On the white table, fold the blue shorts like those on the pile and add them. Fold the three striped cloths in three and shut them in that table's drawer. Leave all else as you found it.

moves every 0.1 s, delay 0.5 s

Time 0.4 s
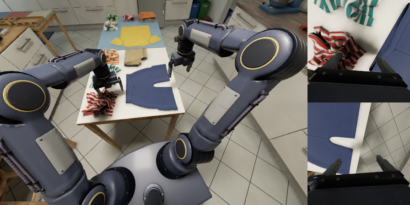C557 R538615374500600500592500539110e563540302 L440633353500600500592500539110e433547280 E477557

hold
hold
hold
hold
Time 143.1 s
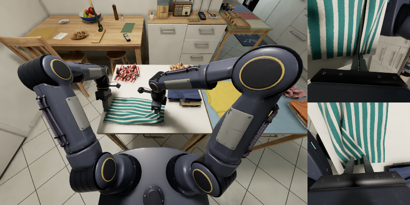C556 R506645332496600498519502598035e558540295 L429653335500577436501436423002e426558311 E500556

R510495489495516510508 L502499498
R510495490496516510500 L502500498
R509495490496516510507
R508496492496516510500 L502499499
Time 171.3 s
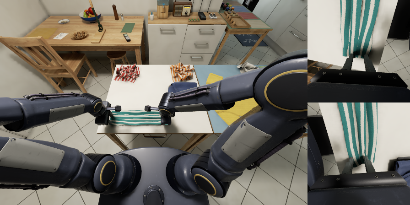C556 R517651321500598518500482598036e559534281 L440651321500599517500517401037e423535260 E500556

R500484499496500500500 L500484498496500500500
R500475502497500500500 L500475503498500500500
R500470504497500500500 L500469504498500500500
R500469504 L501468505498501500500
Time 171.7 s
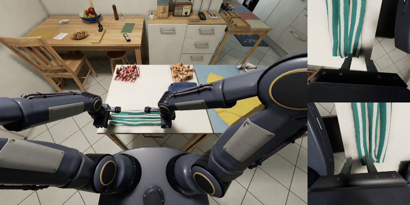C556 R516650314500600503500497600040e561535282 L440650313500600503500503400040e423535260 E500556

R501473503498500500500 L501473504497500500500
R501484501 L500485501
L501494500
hold
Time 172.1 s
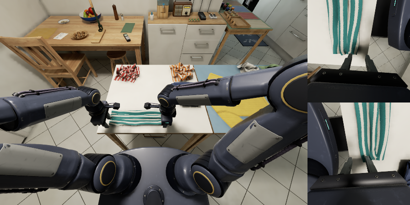C556 R516643313500600497500503600040e564535280 L440643313500600498500498400040e423535257 E500556

hold
hold
hold
R498503504497500500507 L503503504497500500507
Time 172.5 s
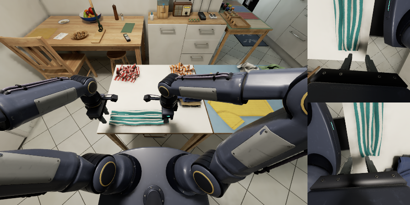C556 R517634315500600495500505600040e568534276 L440634314500600494500494400040e422535253 E500556

R495507509494500500515 L506507509495500500515
R493511515492500500500 L509511515493500501500
R492512516493500500522 L511512516493500501522
R492513517493500500500 L512513517493500500500
R492513515493500501507 L511513515493500500512
R494513511493500501500 L509513511493500500500
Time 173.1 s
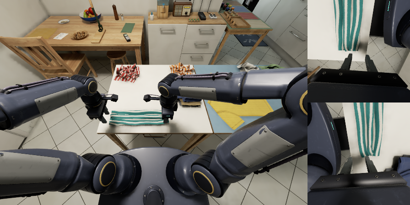C556 R516635315500600494500506600040e567534278 L440634315500600493500493400040e423535255 E500556

R496512507493500500504 L506513507493500500503
R498511502494500500500 L503512502494500500500
R499511499496500500503 L501512499496500500503
R500511497497500500500 L500510498497500500500
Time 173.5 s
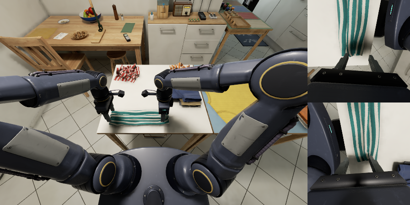C556 R513640322500599483500517599062e561537289 L444639321500599483500483401062e425536271 E500556

R500511497496500500503 L500510497496500500504
R501509498496500500500 L500509498496500500500
R501508498496500500500 L501508497496500500500
L501504498
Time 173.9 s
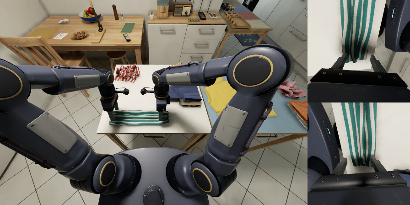C556 R511645325500596473500527596073e557542298 L447645325500596473500473404073e428539283 E500556

R500501499
hold
hold
hold
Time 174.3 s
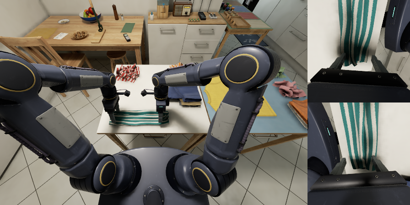C556 R511649325500595468500532595079e556545302 L447649324500595468500468405080e428541289 E500556

R501500495 L500499495
R501500490 L500499490
R500499485 L500499485
R500499483 L501499484
R500499483 L501499483
R501498483 L501498483
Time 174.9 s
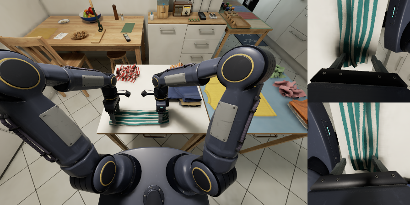C556 R511651324500594466500534594079e555545304 L447651324500594466500466406080e429541290 E500556

R501498481 L500498482
R500498481 L500497481
R500498483e500494491 L500498483
R500497486e499495492 L500498486
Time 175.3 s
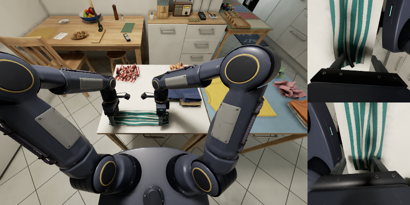C556 R511651319500594466500534594079e556544301 L447650319500594466500466406080e428540287 E500556

R501498492 L500499492
L501499496
hold
R500500499
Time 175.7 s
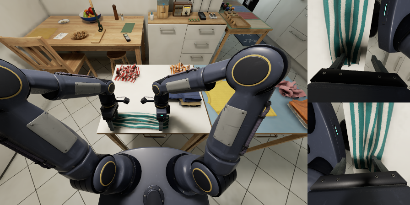C556 R511650312500594466500534594079e557542298 L447650312500594466500466406080e427538282 E500556

hold
hold
R500494501502500500490 L500494503501500499490
R500489504504500501480 L500488507503500499480
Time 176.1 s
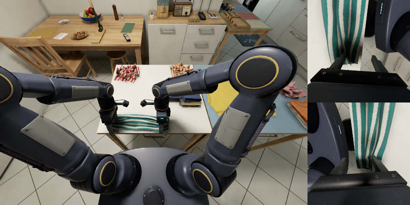C556 R511650309500594466500534594079e557540296 L447650309500594466500466406080e426537279 E500556

R500486507505500501500 L500486510505500500500
R501488508505500500469 L501488511505500500477
R501493510504500500500 L500494513504500500500
R501498511504500500486 L500498514504500500488
R502500513504500500500 L499500515504500500500
R503500513504500500488 L499500516505500500489
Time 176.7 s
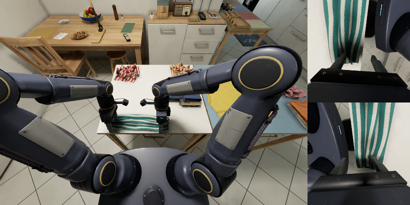C556 R511648310500595468500532595079e558540294 L447647310501595468500468405071e426537277 E500556

R504501514504500500500 L499501516504500500500
R504502514504500500489 L499501515504500500488
R504502513504500500500 L498501514504500500500
R504501511504500500488 L498501512504500500488
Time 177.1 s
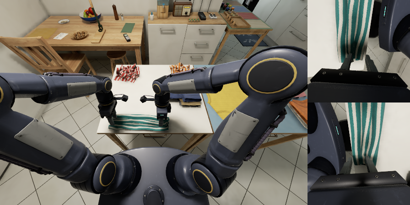C556 R511645314499597474500526597036e559538292 L447645316500596474500474404035e426537276 E500556

R503501509505500500500 L499502509504500500500
R502502506504500500500 L500502506504500500500
R501505502 L500505502
R500508500501500500500 L500508500
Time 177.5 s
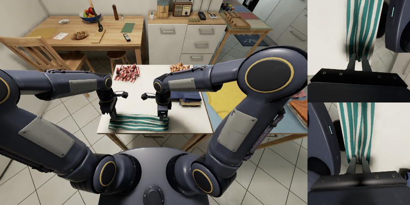C556 R512645320500598480500520598012e559539292 L446645323501598479500479402012e426537278 E500556

R500511499 L500511499
R501510499 L501510499
R501506499 L501506499
hold
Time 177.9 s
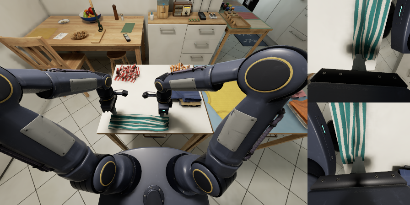C556 R513646324500599485500515599000e559539292 L446646327501599485500485401000e426537279 E500556

hold
L500499499
R500500499
R501503499 L498502500501500500500
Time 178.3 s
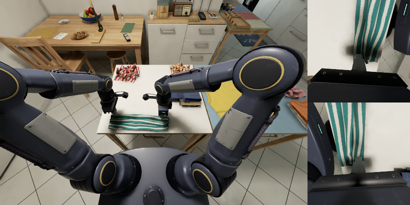C556 R513650324500599486500514599000e558540294 L446650327501599485500485401000e427538282 E500556

R502505499 L496505500501500501500
R504507499 L495507500
R504506498 L495506501
R502504498500500499500 L497503500501500500500
hold
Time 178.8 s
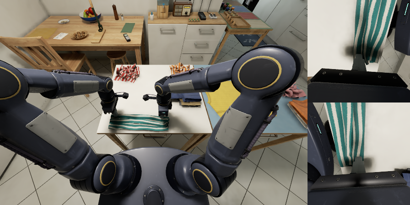C556 R513651324500599486500514599000e558540294 L446651327501599485500485401000e427538282 E500556

hold
hold
L500500500
R501501499 L500502500
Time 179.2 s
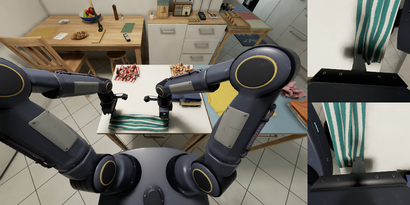C556 R515653324500599486500514599000e558541296 L444653328500599486500486401000e426539284 E500556

R501503499 L500503499
R501505499 L500504499
R500505500 L500504499
R500504500 L501505499
R500504499 L501504499
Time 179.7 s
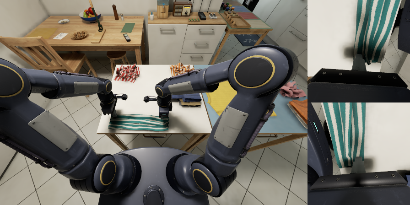C556 R514654324500599486500514599000e557541296 L444654328500599487500487401000e426539283 E500556

R500499499 L500499499
hold
hold
hold
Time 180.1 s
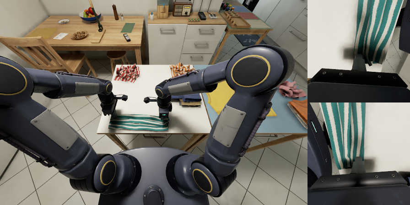C556 R515656324500599486500514599000e556541297 L443655328500599487500487401000e426540285 E500556

hold
hold
hold
R501500499
R501501499501500500510 L500500499500500500510
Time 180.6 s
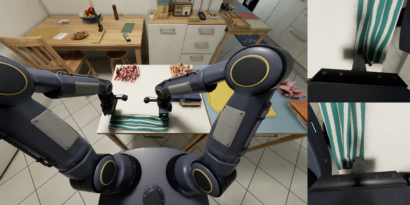C556 R514656324500599486500514599000e556541297 L443655328500599487500487401000e426540285 E500556

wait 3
R500500499500500500497 L501500499
L501500499500500500497
hold
R500501499
R500501499500500500506
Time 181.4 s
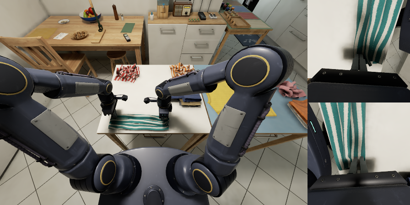C556 R515656324500599487500513599010e556541297 L443655328500599487500487401009e426540285 E500556

L500500499500500500506
hold
hold
hold
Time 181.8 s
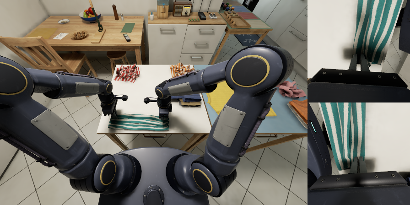C556 R515656324501599487500513599004e556541297 L444655328500599487500487401008e426540285 E500556

hold
hold
hold
hold
hold
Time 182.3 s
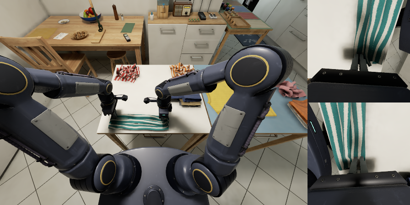C556 R514656324501599486500514599009e556541297 L443655328500599487500487401006e426540285 E500556

hold
hold
R501500500
hold
R500501499 L501501499
R500501499
hold
L500500500
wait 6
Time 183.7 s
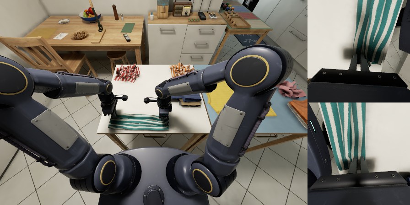C556 R515656324501599486500514599009e556541297 L443655328500599486500486401009e426540285 E500556

L501501499
hold
hold
L500500500
hold
hold
R500500499
hold
hold
R500501499
hold
hold
L500501499
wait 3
L501500500
hold
R501501499500500501508 L500501499500500500508
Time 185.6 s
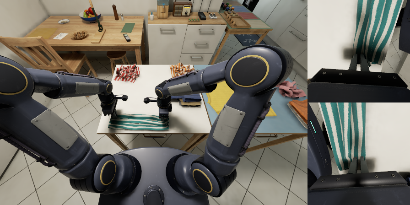C556 R514656324501599487500513599009e556541297 L443655328500599486500486401009e426540285 E500556

R501500497 L500500497
R500500495500500500517 L500500495500500500517
R500500493 L501500494
R500500493500500500521 L500499493500500500524
R501500494 L501500494
R501500495500500500509 L500500494500500500509
R500500493 L500500494
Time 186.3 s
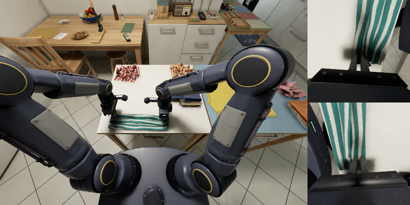C556 R515656324500599487500513599009e556541297 L443655327500599486500486401009e426540285 E500556

R500500493499500500509 L500500494500500500509
R501500493 L501499493
R501500494500500500509 L501500494500500500509
R501500493 L500500494
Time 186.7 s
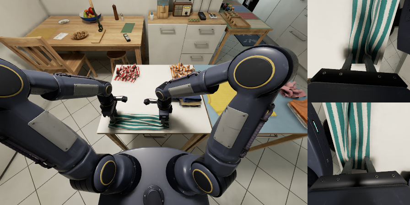C556 R515655321500599487500513599042e557541296 L444655325500599486500486401042e426539283 E500556

R500500494 L500500494
R500499493 L500499493
R500500493 L501499493
hold
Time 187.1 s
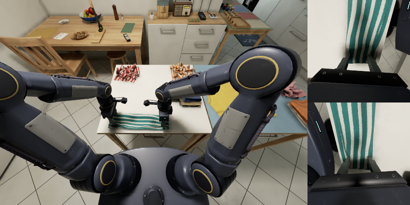C556 R515655319500599486500514599059e557540295 L444655323500599487500487401060e426538281 E500556

hold
L500500499
hold
hold
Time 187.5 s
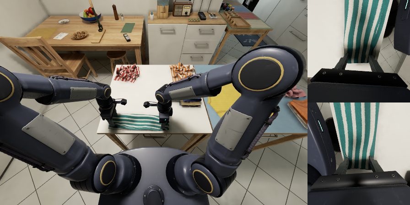C556 R515655317501599487500513599062e557539293 L443654321500599487500487401062e426538279 E500556

hold
R500500497500500500506 L501500498500499500504
R500499495499500501513 L501500497500499500508
R501499494 L500499496
R501499494500500500520 L500498496500500500513
R500498495500500500500 L500498496
R500496497 L500497497
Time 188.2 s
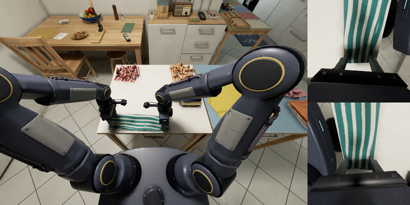C556 R515655316501599487500513599062e557539293 L444654320500599487500487401062e426538279 E500556

R502492498 L499493498
R504487499 L497487499
R507480500 L494481500
R508476501500500500493 L492478501500500500495
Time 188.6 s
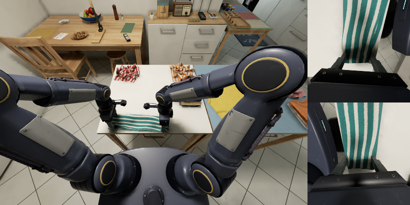C556 R515655314500599486500514599082e558539292 L444654319500599487501487401075e425537278 E500556

R510476501502500502500 L492477502501500499500
R512476501503500503487 L491476503503500497490
R516475501504500504500 L490475503504500496500
R518474502504500504489 L489474504504500496495
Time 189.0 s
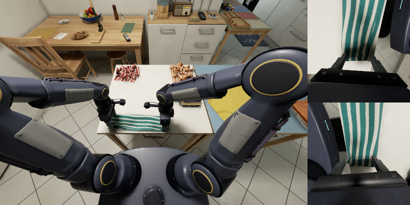C556 R516651314500599486500514599082e560538290 L443650318500599487501487401075e425537275 E500556

R520474502504500504500 L488474506503500496500
R522474502504500503493 L487474506504499496495
R521476502504501503500 L488476506504499496500
R519477502504501504494 L489476505504500496495
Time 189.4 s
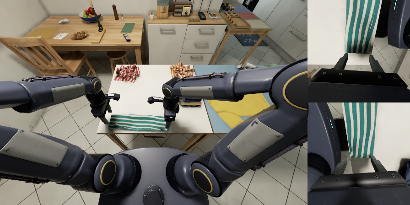C556 R520641315497599489499511599069e567535281 L439641320503599489500489401065e424535266 E500556

R516480502503500504500 L490479505504500497500
R514484501503500503500 L492483504504500497500
R508490500502500502500 L496491502
L498496500
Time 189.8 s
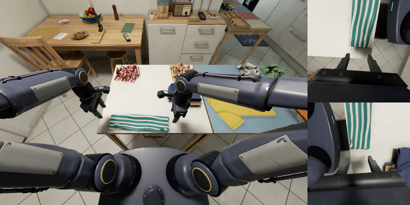C556 R528630316491599495499505600056e576534268 L434630322509599495501495400055e423535257 E500556

hold
hold
hold
hold
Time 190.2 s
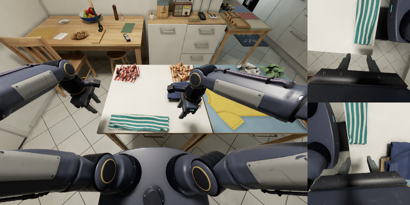C556 R534623317486599499500501600050e581535257 L430623324514599500501500400050e423535252 E500556

B497500500
B487502500
B473504500
B460506499
R500499497 B448508499
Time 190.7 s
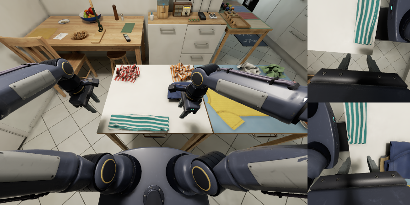C556 R535622317486599499499500600050e581535256 L430622324514599500501500400050e423535252 E500556

B441509499
B436509499
B437509499
B439509499
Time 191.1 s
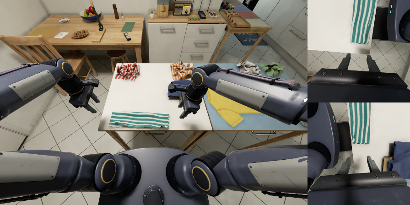C556 R535622316486599499499501600050e581535256 L430622324514599500501500400050e423535252 E500556

B446508499
B455507499
B469505500
B482502500
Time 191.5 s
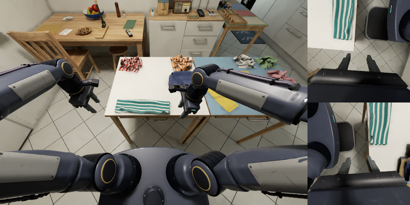C556 R535622317486599500499500600050e582535259 L430622324514599500501500400050e423535255 E500556

hold
hold
hold
hold
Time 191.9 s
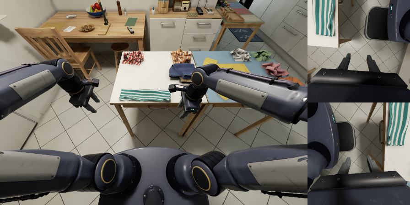C556 R535622318486599500499500600050e581535258 L430622325514599500501500400050e423535255 E500556

hold
hold
hold
hold
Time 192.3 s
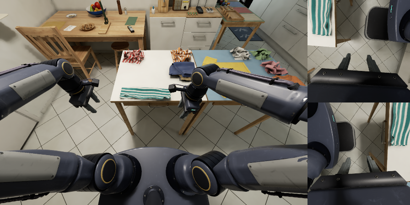C556 R535622317486599499499500600050e581535255 L430622324514599500501500400050e423535251 E500556

R500496499e500496500 L500496499e500496500
R500489499e500490500 L500489499e500490500
R500482499e500483500 L500481499e500483500
R501476499e500479499 L501476499e500479499
R501472499e501477498 L500472499e500477498
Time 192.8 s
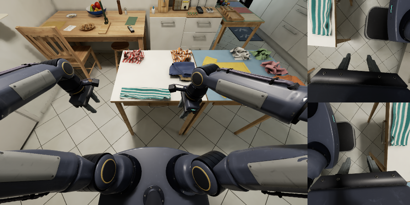C556 R535622317486599499499500600050e581535256 L430622324514599500501500400050e423535252 E500556

R500473499e500478499 L500473499e500477499
R500476500e500478500 L500476500e500478500
R500479500e500479501 L501479500e500479501
R500479499e500479500 L501479499e500479500
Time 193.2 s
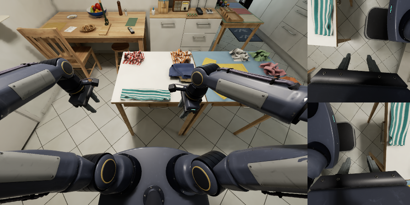C556 R535622317486599499499501600050e581536255 L430622324514599500500500400050e423536252 E500556

R500479499e500479500 L500479499e500479500
R501478499e500479500 L500478499e500479500
R501479499e500479500 L500479499e500479500
R500479499e500479500 L500479499e500479500
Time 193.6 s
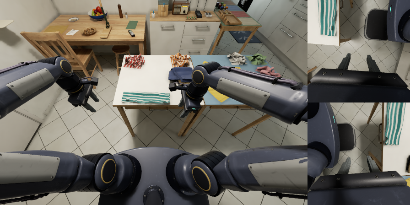C556 R535620317486599499499500600050e581536255 L430620324514599500501500400050e423536251 E500556

R500479499e500478501 L500479499e500478500
R500483499e499478502 L500483499e500478502
R500490499e499482503 L501489499e500483503
R500496499
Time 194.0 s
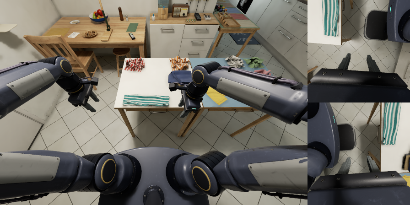C556 R535620317486599499499500600050e581536255 L430620324514599500500500400050e423536251 E500556

L500499499
hold
hold
hold
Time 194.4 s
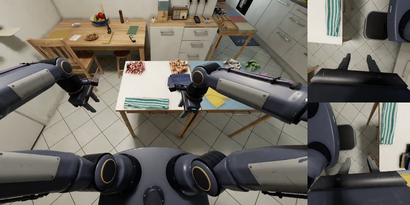C556 R535622317486599500499500600050e581536255 L430622324514599500500500400050e423536251 E500556

R497508503505500501500 L501502501500495501500
R494517506509499503497 L502505503499490502500
R491525508511499503500 L502507504499488502500
R489528511512499503500 L502508505499488502497
R487531512512499503500 L502509505500488502497
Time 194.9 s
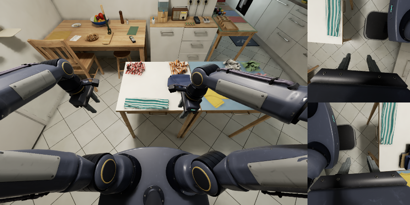C556 R535622317486599499499500600050e581535256 L430622324514599500501500400050e423535252 E500556

R487534513512499503496 L502510505500488502500
R486536513512499503500 L502510505499488502500
R486536512512499503500 L503510506499488502500
R487530509509499503500 L502509505500490501500
